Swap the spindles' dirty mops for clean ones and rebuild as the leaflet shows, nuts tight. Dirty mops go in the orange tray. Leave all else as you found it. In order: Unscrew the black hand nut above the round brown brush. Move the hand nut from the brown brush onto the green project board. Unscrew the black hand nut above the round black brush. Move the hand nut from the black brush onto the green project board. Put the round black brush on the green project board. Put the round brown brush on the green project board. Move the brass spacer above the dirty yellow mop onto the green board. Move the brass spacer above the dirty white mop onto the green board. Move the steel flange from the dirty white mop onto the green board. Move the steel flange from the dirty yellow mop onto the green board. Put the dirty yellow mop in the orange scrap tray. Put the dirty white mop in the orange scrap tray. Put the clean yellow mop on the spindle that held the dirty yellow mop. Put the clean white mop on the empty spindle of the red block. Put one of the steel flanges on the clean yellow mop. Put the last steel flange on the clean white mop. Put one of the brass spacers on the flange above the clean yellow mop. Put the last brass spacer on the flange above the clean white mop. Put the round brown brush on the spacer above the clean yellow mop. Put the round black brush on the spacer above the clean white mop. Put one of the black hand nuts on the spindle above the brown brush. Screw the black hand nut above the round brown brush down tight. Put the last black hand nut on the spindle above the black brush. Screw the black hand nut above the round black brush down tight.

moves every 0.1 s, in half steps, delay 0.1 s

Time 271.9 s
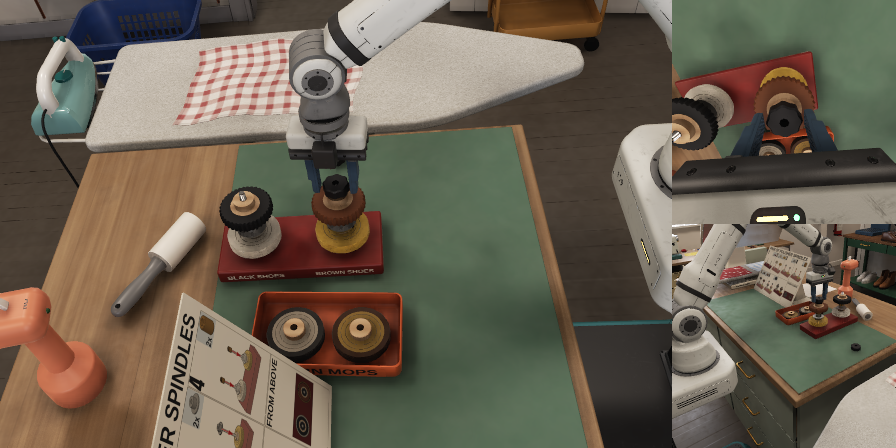C549 R480684424500600500600500496047e561580427

R501500501500382500500
R500500500500382500500
R500498500500384500500
R500498500501384499500
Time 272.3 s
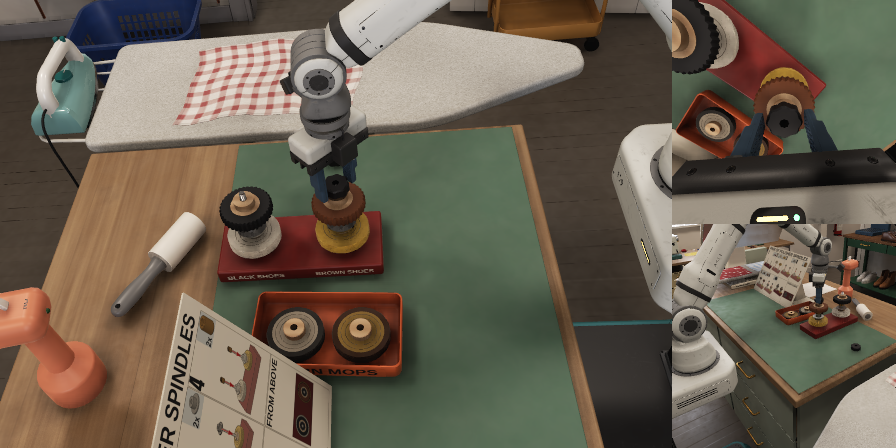C549 R481684424500600500569500572047e562579427

R500498500501382499500
R500500500500382500500
R501500501500384500500
R501500501501384499500
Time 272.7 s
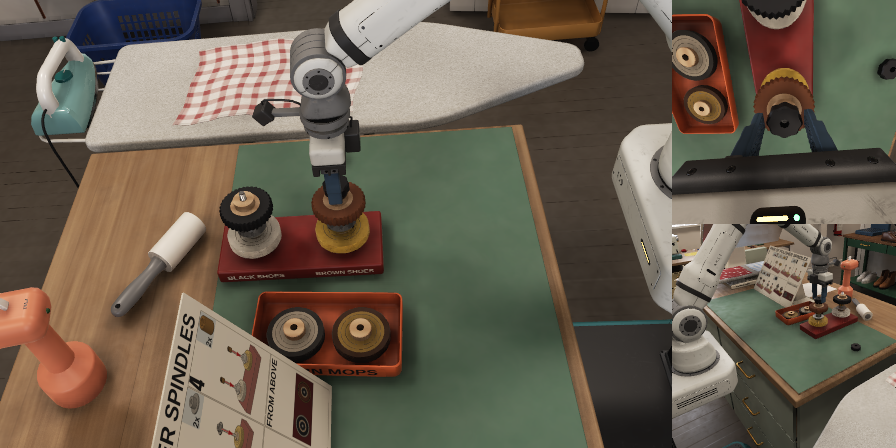C549 R481684424500600500492500600047e562579427

R500500500501384499500
R499500499500382500500
R500500500500382500500
R501498501500384500500
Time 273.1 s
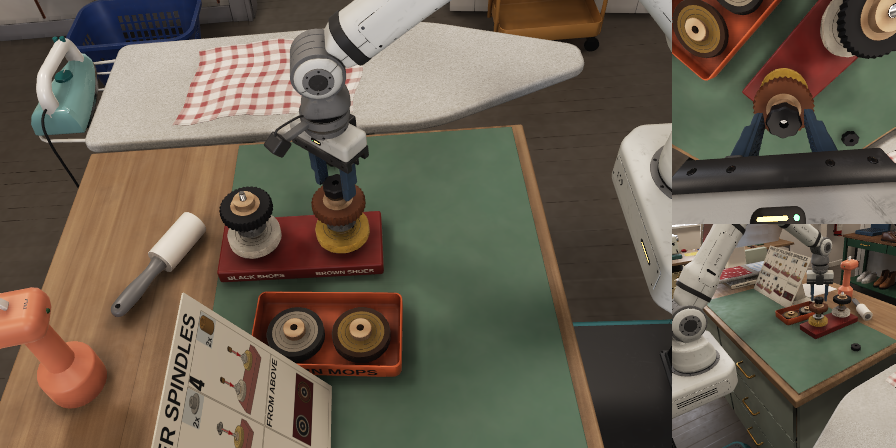C549 R480684424500600500420500560047e562579427

R501500499501384499500
R500500500501382499500
R500500500500382500500
R500498500500384500500
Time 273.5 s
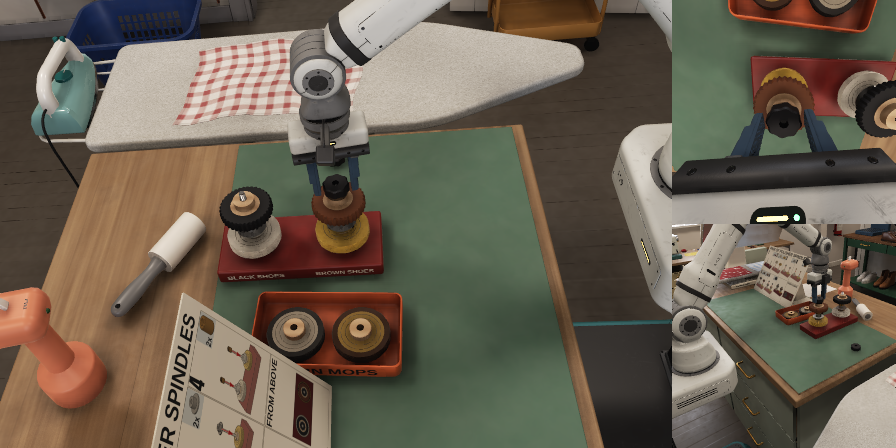C549 R480684424500600500402500480047e561579427

R500498500500384500500
R500500500500390500500
R501500501500430500500
R501500501500472500500
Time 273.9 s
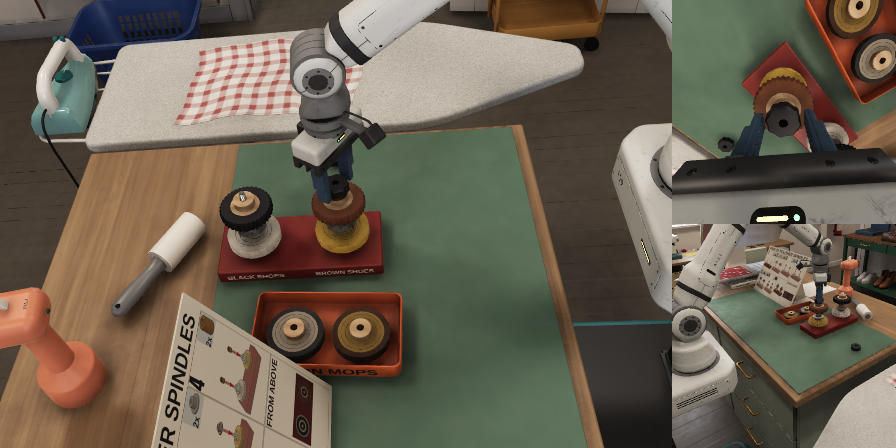C549 R480684424500600500440500420047e561579427

R500498500500496500500
hold
R501500499500502500460
R501500499500500500460
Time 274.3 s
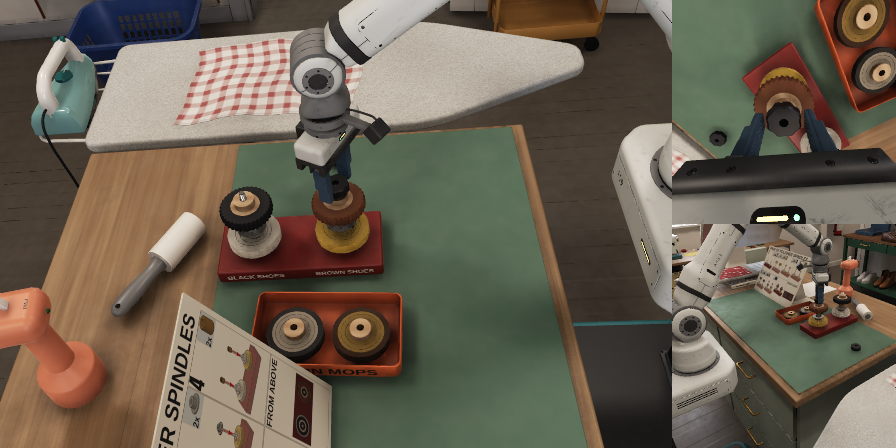C549 R480683424500600500450500414047e562579427

R500500500500500500460
R500500500500500500460
R500500500500500500463
hold
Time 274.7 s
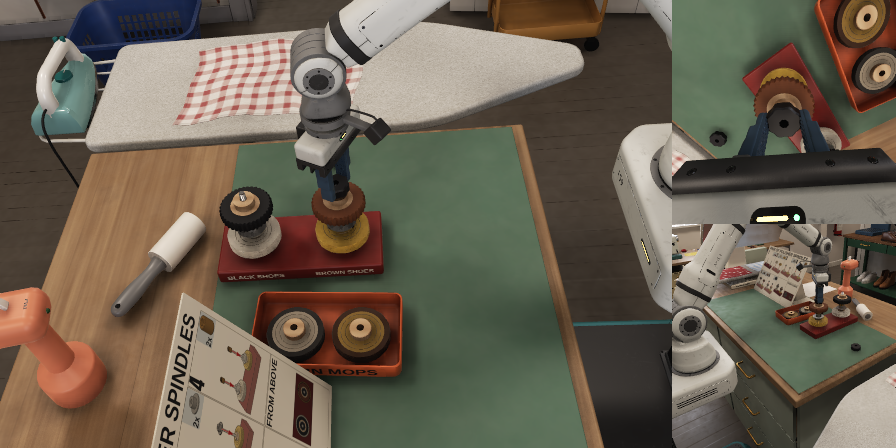C549 R481684424500600500450500413036e562579427

R500500500500508500500
R500500500500548500500
R500500500500590500500
R500500500500612500500
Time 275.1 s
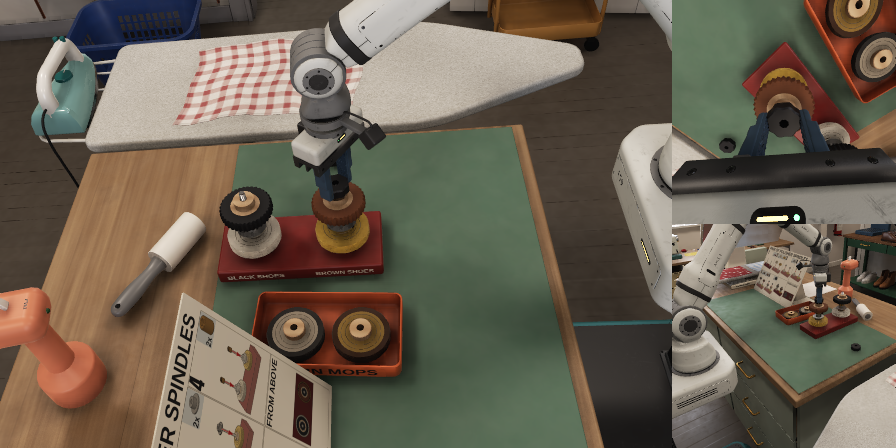C549 R481684424500600500432500427036e562579427

R500500500500616500500
R500500500500616500500
R500500500500618500500
R500500500500618500500
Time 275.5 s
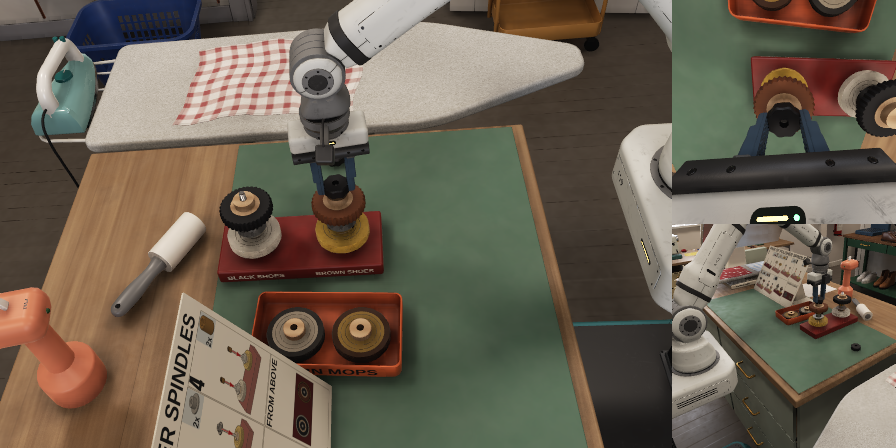C549 R481684424501600500400501501036e561580427

R500500500500616503500
R500500500500616503500
R500500500501618501500
R500500500501618501500
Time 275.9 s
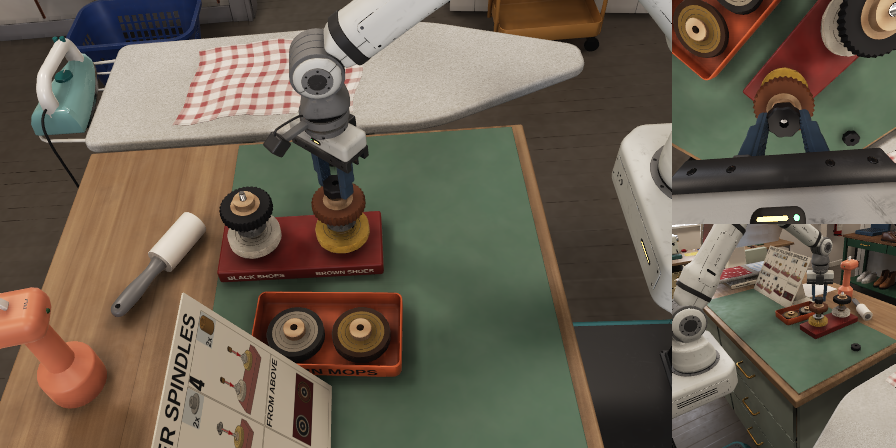C549 R481684424501600500435501576036e561580427

R500500500501618501500
R500500500501618501500
R500500500501616501500
R500500500501616501500
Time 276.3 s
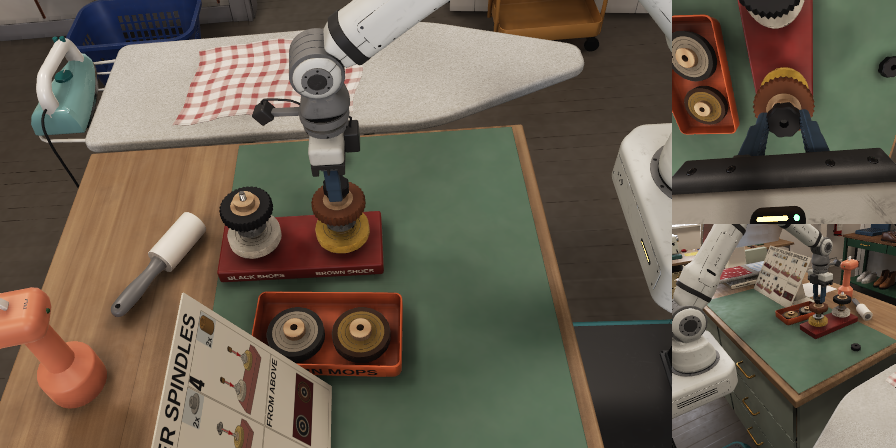C549 R481684424501600499514500599036e561580427

R500500500501618501500
R501500499501618501500
R501500499501616501500
R501500499501616501500
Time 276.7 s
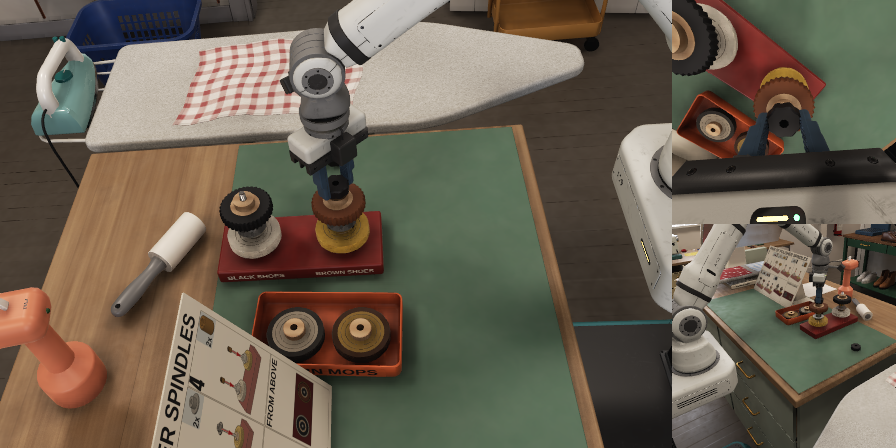C549 R481684424500600499583500555036e561580427

R501500499501618501500
R500500500501618501500
R500500500501618501500
R500500500501618501500
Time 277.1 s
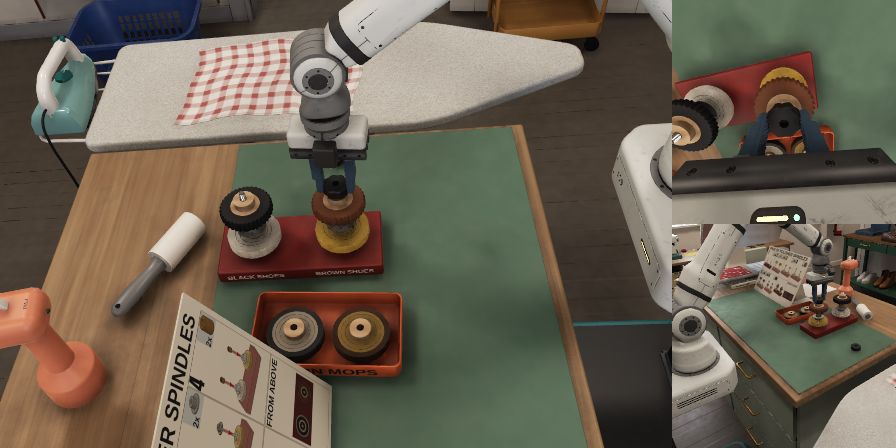C549 R481684424500600499597500475036e561579427

R500500500501616501500
R500500500501616501500
R500500500501610501500
R500500500500570500500
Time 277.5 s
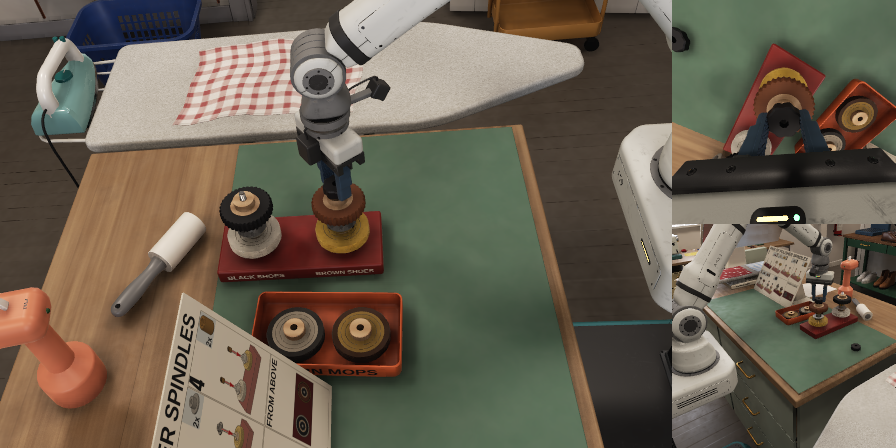C549 R481684424500600499546499411036e561579427

R500500500500528500500
hold
hold
R500500500500500500511
hold
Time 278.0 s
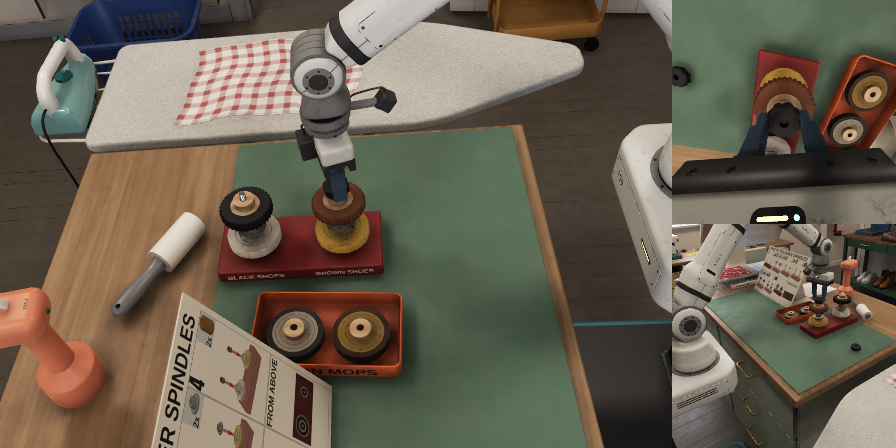C549 R481684424500600499525499403036e561579427

hold
hold
R500500500500492500500
R500498500500452500500
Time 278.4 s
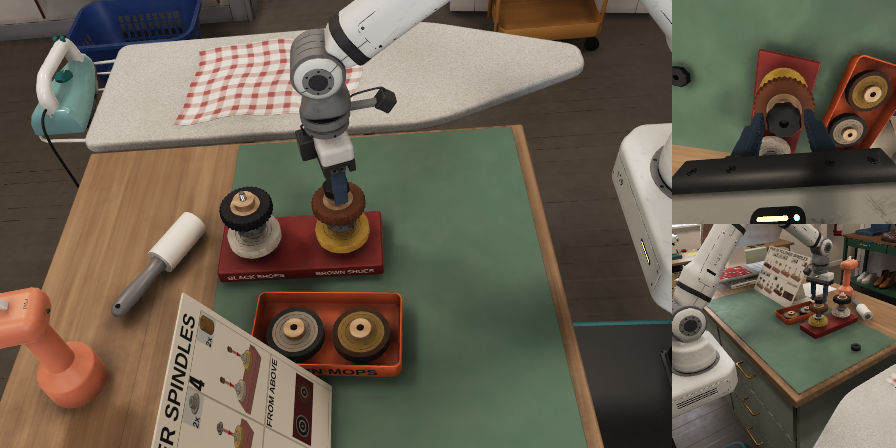C549 R481684424500600499526499403047e561580427

R500498500500408500500
R500500500500386500500
R500500500500382500500
R500500500500382500500
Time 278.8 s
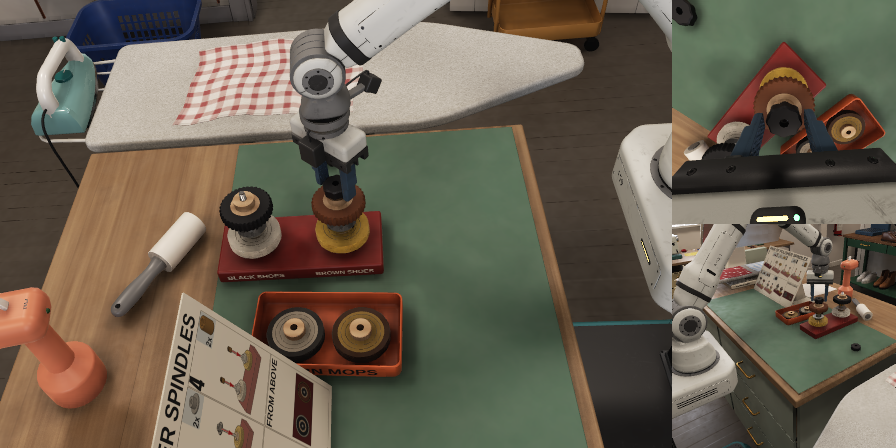C549 R481684424500600500579499438047e561580427

R501500499500382500500
R501500499500382500500
R500498500500382500500
R500498500500382500500
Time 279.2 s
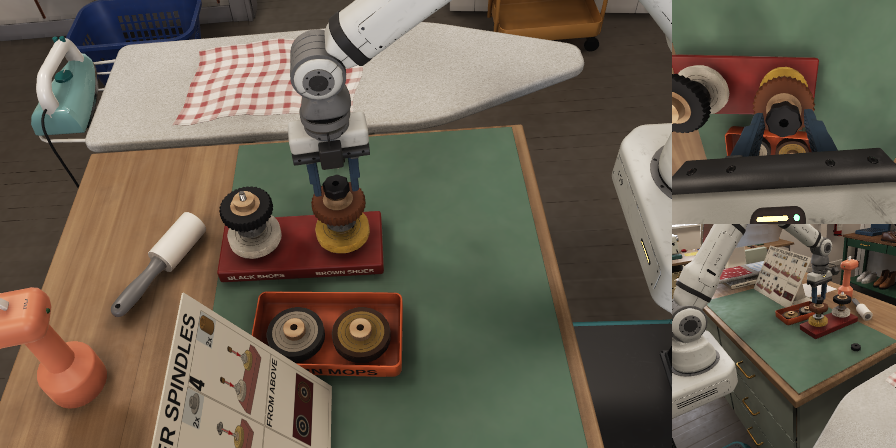C549 R481684424500600500598500519047e561580427

R501500501501380499500
R501500501501380499500
R500500500500382500500
R500500500500382500500
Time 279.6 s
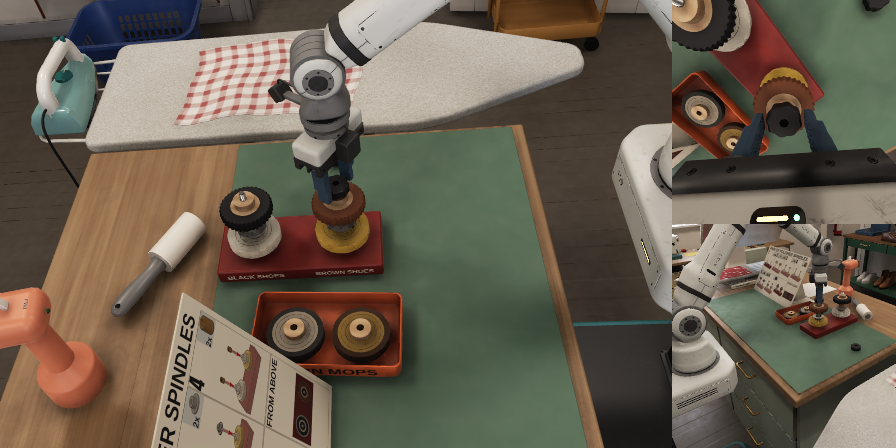C549 R481684424500600500550500587047e561580427

R500500500500382500500
R500498500500382500500
R500500500500382500500
R500500500500382500500
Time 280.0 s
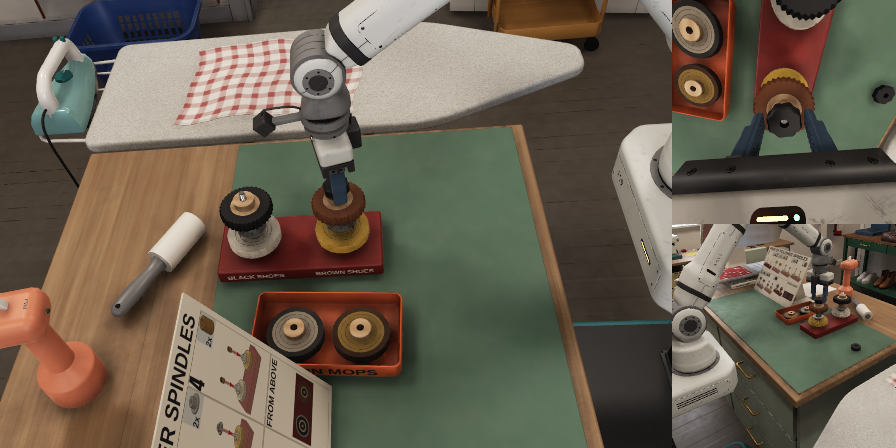C549 R481684424500600500467500595047e561580427

R500500500501380499500
R500498500501380499500
R501500499500382500500
R503500500500382500500
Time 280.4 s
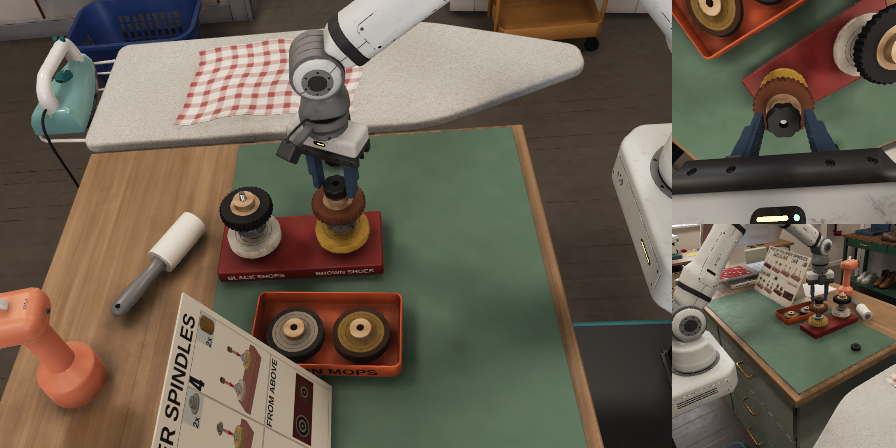C549 R480684424501600500407500537047e561580427

R501500501500390500500
R500498500500428500500
hold
hold
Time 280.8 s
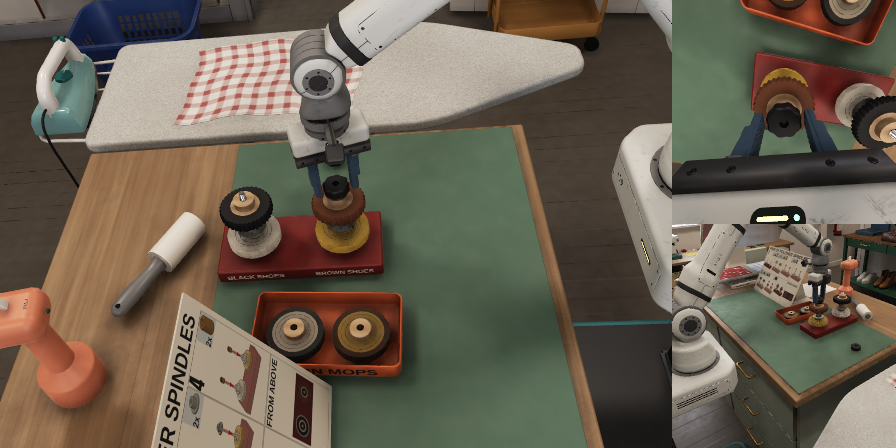C549 R481684424500600500403500474047e561580427

hold
R500500500500500500460
R500500500500500500460
R500500500500500500460
R500500500500500500460
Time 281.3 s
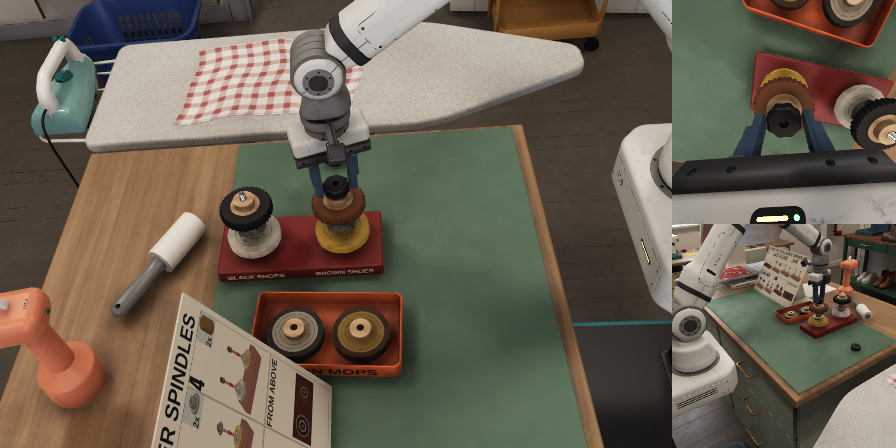C549 R481684424500600500403500474039e561580427

R500500500500500500463
hold
R500500500500526500500
R500500500500572500500
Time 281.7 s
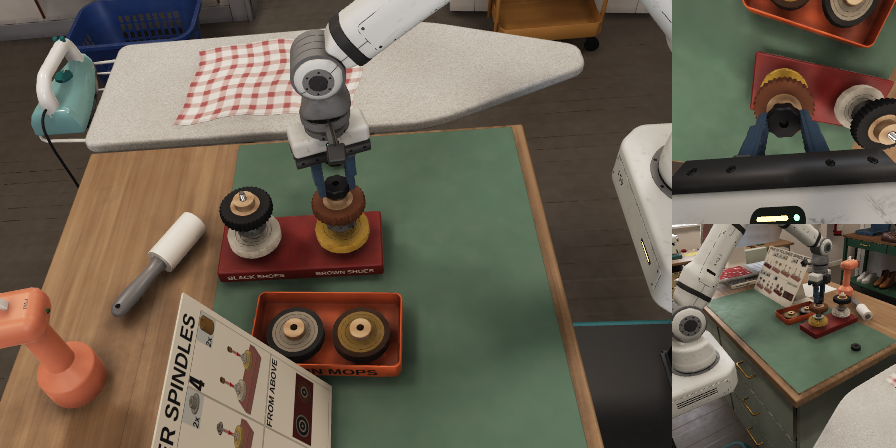C549 R481684424500600500403500476036e561580427

R500500500500606500500
R500500500500616500500
R501500501501618501500
R501500501501618501500
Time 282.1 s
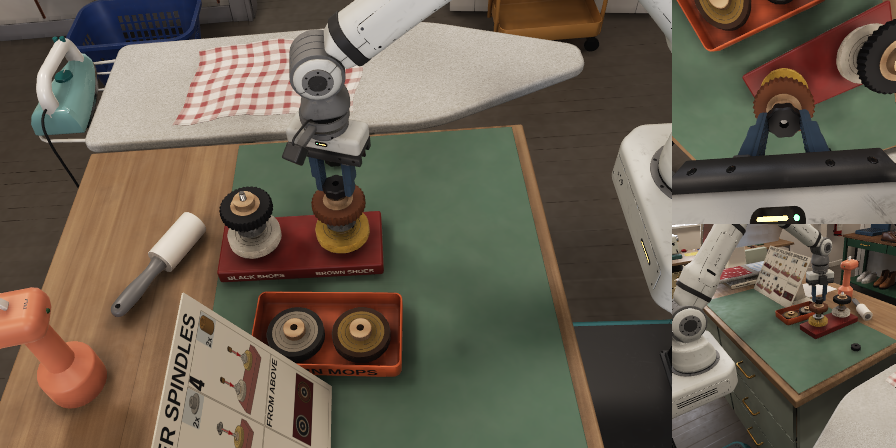C549 R481684424501600500412501547036e561580427

R501500501501618501500
R501500501501620501500
R501500501501620501500
R503500500501618501500
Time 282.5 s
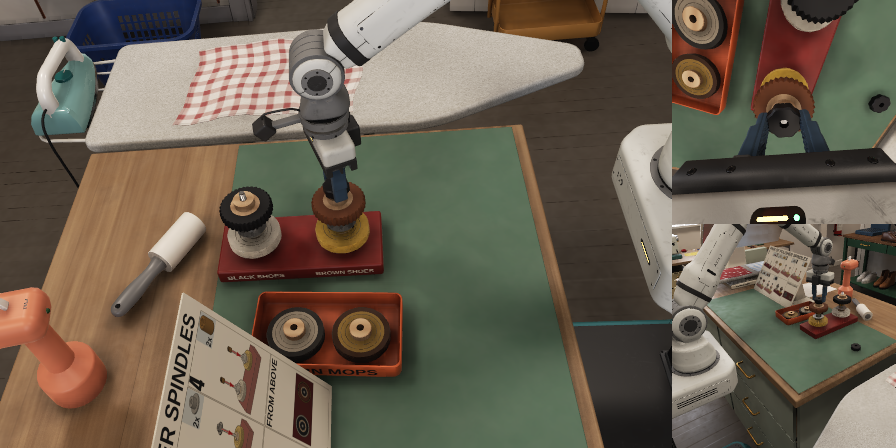C549 R480684424501600500478501598036e561580427

R501500499501618501500
R501500499501618501500
R501500499501618501500
R501500499501620501500
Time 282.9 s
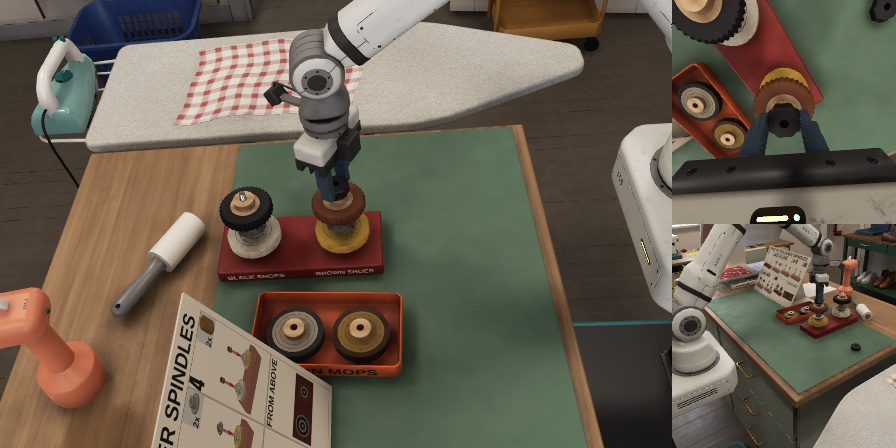C549 R480684424501600499559500581036e561580427

R501500499501620501500
R501500499501618501500
R501500499501618501500
R501500499501618501500
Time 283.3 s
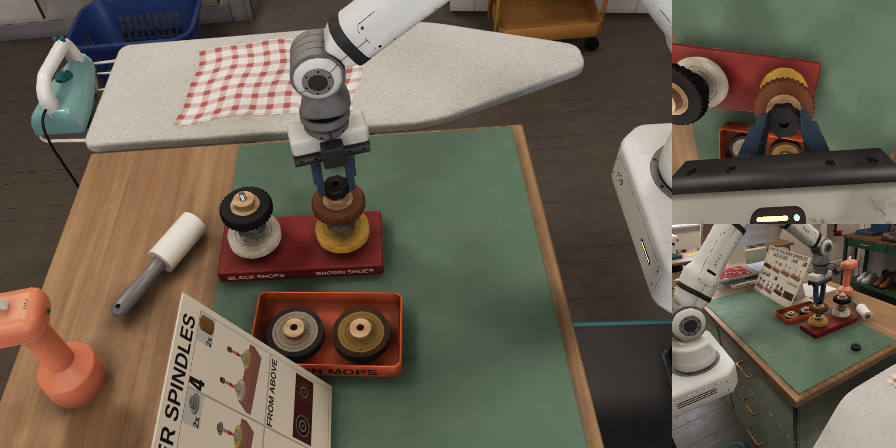C549 R481684425500600499600500508036e561580427

R500500497501618501500
R500500497501618501500
R499500499501620501500
R499500499500620500500
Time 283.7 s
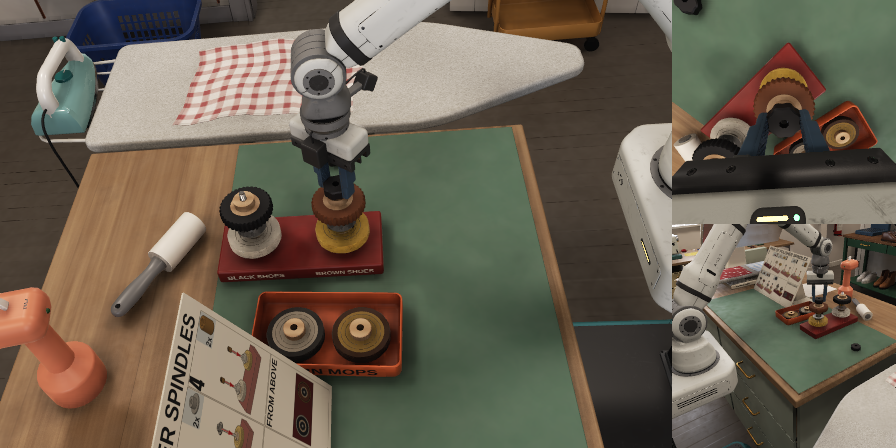C549 R481684424500600499571499430036e561580427

R499500499500594500500
R499500499500546500500
R499500499500512500500
hold
